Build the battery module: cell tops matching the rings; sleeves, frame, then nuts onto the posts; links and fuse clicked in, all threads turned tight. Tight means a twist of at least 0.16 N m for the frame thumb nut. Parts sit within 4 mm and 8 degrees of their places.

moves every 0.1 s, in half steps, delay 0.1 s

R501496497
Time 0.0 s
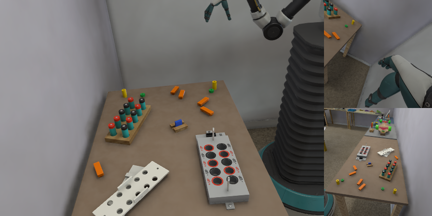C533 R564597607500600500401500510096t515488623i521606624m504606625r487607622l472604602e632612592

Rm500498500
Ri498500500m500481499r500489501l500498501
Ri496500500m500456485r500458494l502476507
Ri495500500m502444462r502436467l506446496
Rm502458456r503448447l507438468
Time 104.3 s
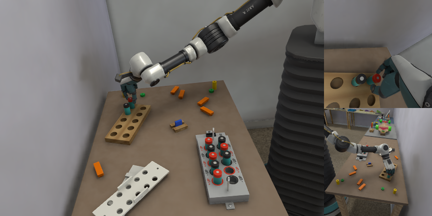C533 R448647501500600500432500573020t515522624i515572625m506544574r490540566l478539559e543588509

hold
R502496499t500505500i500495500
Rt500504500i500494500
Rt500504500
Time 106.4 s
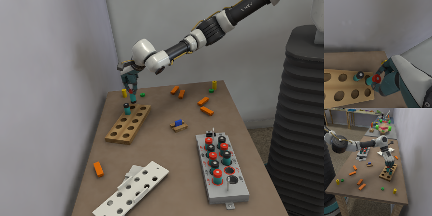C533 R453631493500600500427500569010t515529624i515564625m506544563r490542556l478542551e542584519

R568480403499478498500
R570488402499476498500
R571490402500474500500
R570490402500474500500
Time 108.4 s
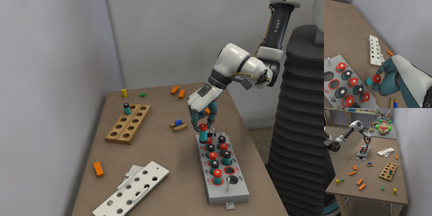C533 R520623410500600500408500461010t515529624i515564625m506545562r490543556l478542551e585614475

R562502445500460500500
R563512446499458498500
R556534453499462498500
R545560463500468500500
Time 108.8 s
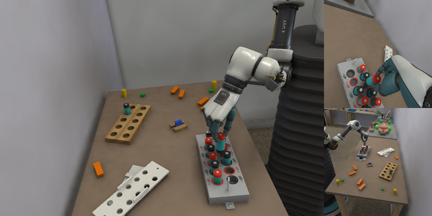C533 R532625399500600500423500437010t515529624i515564625m506545562r490543556l478542551e594614468

R530570476500480500500
R517556488498490501500
R508534498
hold
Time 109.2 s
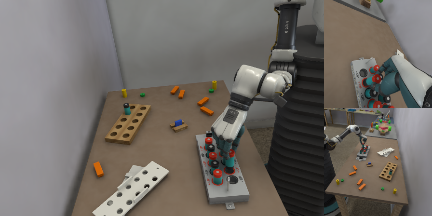C533 R537637394500600500431500427010t515529624i515564625m506545562r490543556l478542551e600615470

hold
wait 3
R501496502
hold
hold
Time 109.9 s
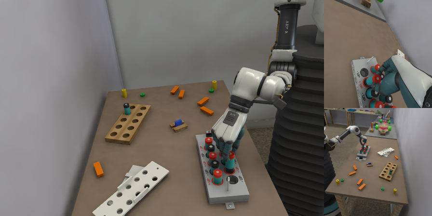C533 R537638394500600500431500428010t515529624i515564625m506545562r490543556l478542551e600615471

hold
R502500499502500499500
R501504497
R501508497501500497500
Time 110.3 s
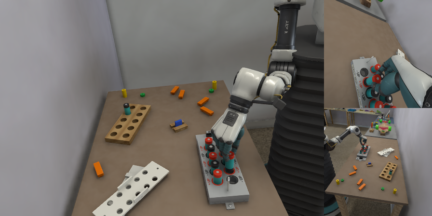C533 R537639394500600501431501428010t515529624i515564625m506545562r490543556l478542551e600615471

R502512499
R503518501
R504524501
R503526501
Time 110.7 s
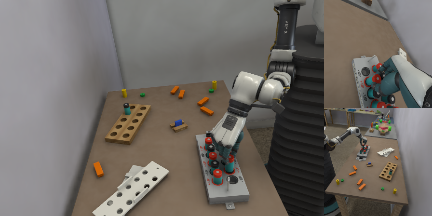C533 R537643394501600501431502427010t515529624i515564625m506545562r490543556l478542551e600615471

R502520499
R503512501
hold
hold
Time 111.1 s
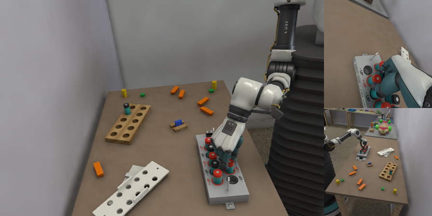C533 R537647394501600501431501428010t515529624i515563625m506545562r490543556l478542551e600616472

Rt500512497i502489497
Rt500504499i501496499
R502496499t500499500i500501500
Rt500497500i499503500
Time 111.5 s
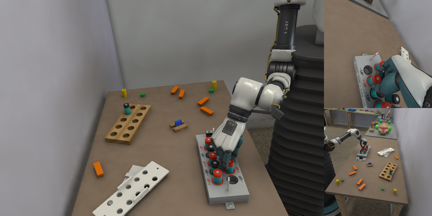C533 R537647394501600501431501428011t515528624i515564625m506545562r490543556l478542551e600616472

Rt500495500i499505500
Rt500494500i500506500m500499505r500500503l501498503
Rt500496500m500499506r500499503l500499503
Rt500499500m500500506r500498507l501498505
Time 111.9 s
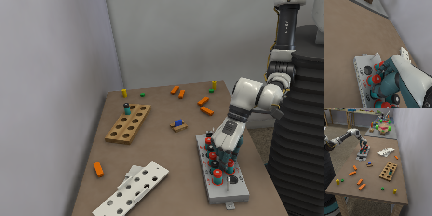C533 R537646394501600501431501428019t515523624i515570626m506544565r490542557l478541552e600616472

R503494501m500500506r500499503l500499503
R503482501m500500506r500500502l500500502
R501470502m500500502r500500502l500500502
R489462512501504502500i500499500m500500502
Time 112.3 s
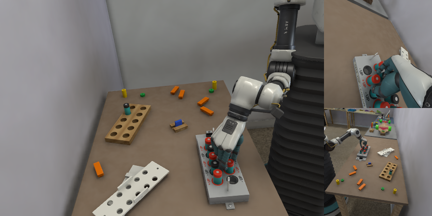C533 R537645394501600501431501428020t515523624i515572626m506544572r490541561l478540556e600616472

R474464529501512502500m500500502
R451472551500522500500m500500502r500500502l501500502
R435484571500528500500r500500502
R423490581500532500500r500500502
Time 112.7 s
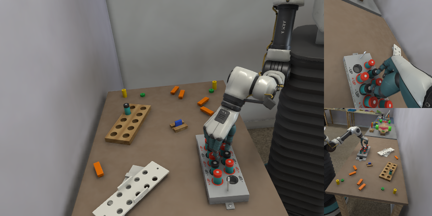C533 R530639401501600501424501435020t515523624i515571626m506544574r490541564l478540559e596616474

R420492584501534502500l500499501
R420494584501536502500
R422494584501536502500
R422494584500536500500
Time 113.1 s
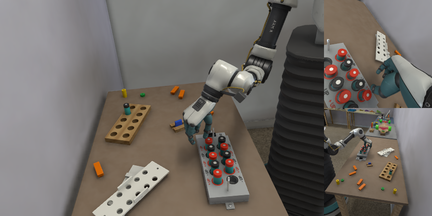C533 R514638418501600501411501454020t515523624i515571626m506544574r490541566l478539560e583616488

R420494584500534500500
R420494584500534500500
R420494584501534502500
R420494584501536502500
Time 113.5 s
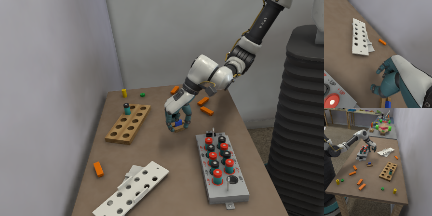C533 R498638434501600500403501476020t515523624i515571626m506544574r490541566l478539560e569611502

R422496584503536501500
R421494582500536500500
R421494582500534500500
R421494582501534502500
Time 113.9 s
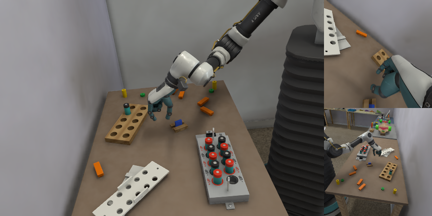C533 R482638451501600500400501500020t515523624i515571626m506544574r490541566l478539560e558603513

R422494584501534502500
R422494584501534502500
R422492584501534502500
R421494582501536502500
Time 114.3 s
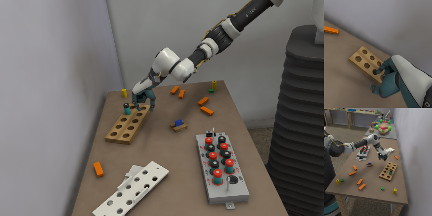C533 R466637468500600500403500523020t515523624i515571626m506544574r490541566l478539560e550594519

R421494582500534500500
R422498579500534500500
R431502572501530502500
R452510553503522501500
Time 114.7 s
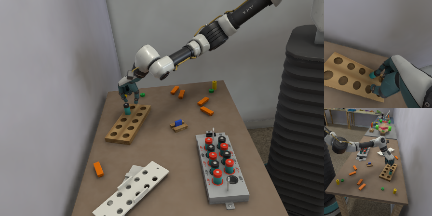C533 R450637484501600499411501545020t515523624i515571626m506544574r490541566l478539560e544588515

R472512532503514501500
R491508511
hold
hold
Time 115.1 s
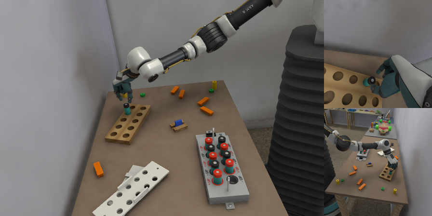C533 R444640490500600500415500553020t515523624i515571626m506544574r490541566l478539560e541587508

hold
hold
R504510499
R506524498
R506534498
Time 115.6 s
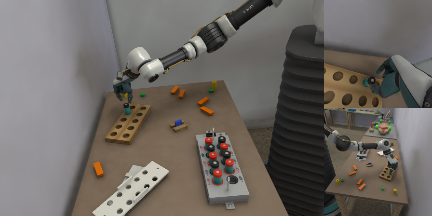C533 R444640490500600500415500553020t515523624i515571626m506544574r490541566l478539560e542587507

R506532498
R504518499
hold
hold
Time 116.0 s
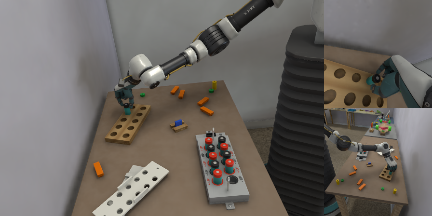C533 R444647489500600500415500553020t515523624i515571626m506544574r490541566l478539560e543589504

Rt500505500i500494500
hold
R503496501t500505500i500494500
Rt500505500i500494500
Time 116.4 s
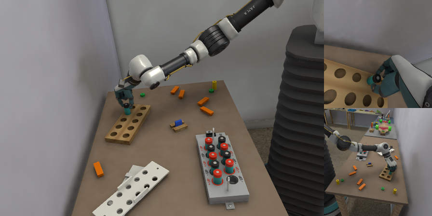C533 R444647489500600500415500553015t515526624i515567626m506544574r490541566l478539560e543589503

Ri500498500
R504496501t500503499i500495499l501500499
Rt501508498i502490497m500500498r500500498l501501498
Rt501513496i502485495m500500497r500500497l501500497
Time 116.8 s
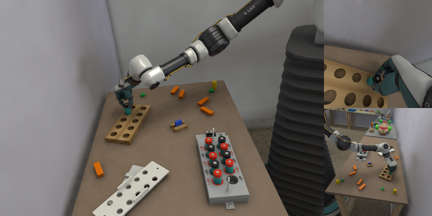C533 R444647489500600500415500553011t515528625i515565626m506544574r490541566l479539560e543589503

Rt501514496m500500497l501500497
Rt501515496i502485496m500500497r500500497l501500497
Rm500500497r500500497
Rm500500497l500500498
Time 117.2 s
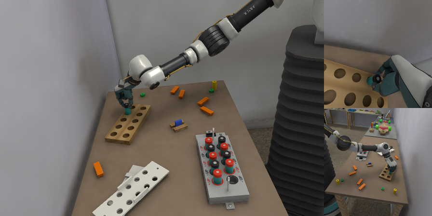C533 R444647489500600500415500553010t515529624i515563626m507544570r490541562l479539556e543589503

Rm500500497r500500497l500500498
hold
Ri502486495m500500497r500501497l500501498
hold
R506496500m500500497r500501498l500501498
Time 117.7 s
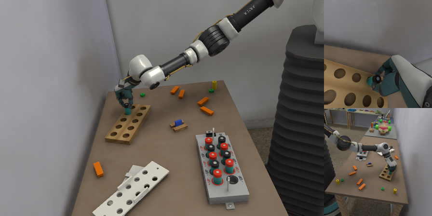C533 R444647489500600500415500553010t515528624i515563626m507544566r490541558l479540553e543589503

hold
hold
Rm500501499r500501499l500501499
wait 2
R504482501
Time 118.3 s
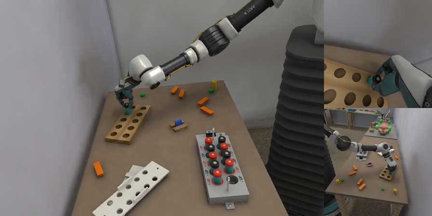C533 R445647489500600500415500553011t515528624i515563625m507545563r490542556l478541551e543589504

R506466498
R508440493500498500500
R518424484498494501500
R538422463500484500500
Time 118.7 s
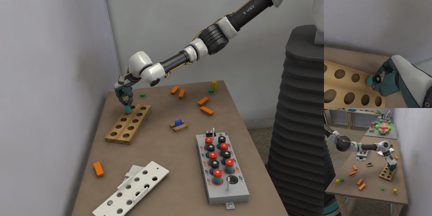C533 R445642489500600500415500553011t515528624i515563625m507545563r490542556l478541551e542588507

R558436439500476500500
R574456422499470498500
R578472416499470498500
R580482414499468498500
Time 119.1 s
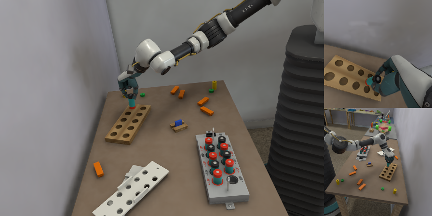C533 R454630479499600500409499540011t515528624i515563625m507545563r490542556l478541551e543586518

R579488412500466500500
R579490412500466500500
R579488412499468498500
R579486412499468498500
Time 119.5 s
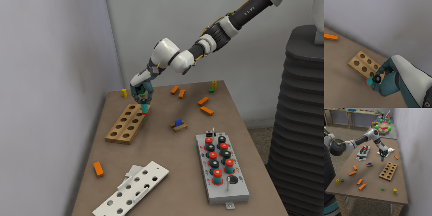C533 R469628462499600501402499519011t515528624i515563625m507545563r490542556l478541551e548592518

R580486414500466500500
R580488414500466500500
R580488414500466500500
R579488412499468498500
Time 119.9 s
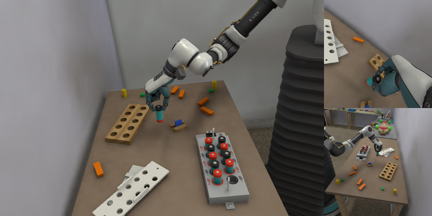C533 R485626445500600501400500497011t515528624i515563625m507545563r490542556l478541551e555601508

R578488414499468498500
R580488414497468499500
R578488414498468501500
R580486414500468500500
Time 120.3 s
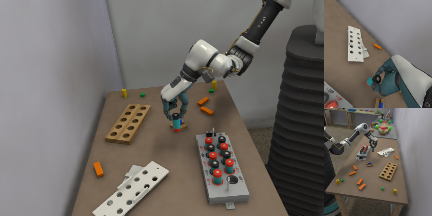C533 R500624427500600500403500475011t515528624i515563625m507545563r490542556l478541551e566609493

R580486414500466500500
R581488413500466500500
R580488414500468500500
R578490414500468500500t502516496r499501500
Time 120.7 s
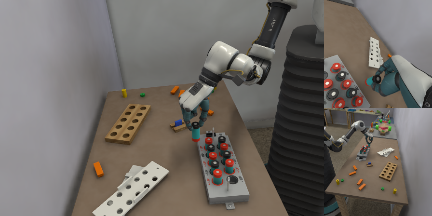C533 R515622410500600500411500454011t515528624i515563625m507545563r490542556l478541551e580612477

R578494416498468501500
R577512419497468499500
R571530425499470498500
R554560445500478500500
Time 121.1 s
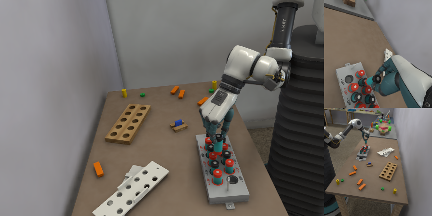C533 R530622393500600500424500436011t515529624i515563625m507545563r490543556l478541551e593611463

R533576466500488500500
R515570489498494501500
R506546498
R503520501498500501500
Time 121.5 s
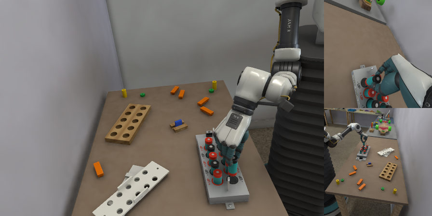C533 R537635385500600501431501427011t515529625i515563625m507545563r490543556l478541551e600611462

hold
hold
hold
hold
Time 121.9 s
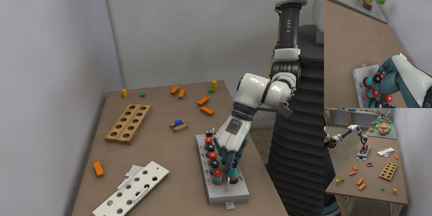C533 R537639385500600500431500427011t515529625i515563625m507545563r490543556l478541551e600612463

R503496501
hold
R501498502
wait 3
R504498499504500499500
